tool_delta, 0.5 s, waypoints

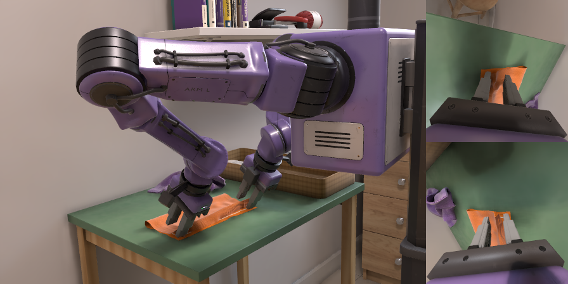R 73 381 1108, -36 85 38, 59 52 -62, 29. L -100 380 945, -36 85 38, -59 -53 62, 29. Base. Camera 1185, -1 20 98, 100 5 0

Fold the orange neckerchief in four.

R478490463475509531501 L484521469530488522501 B500500500
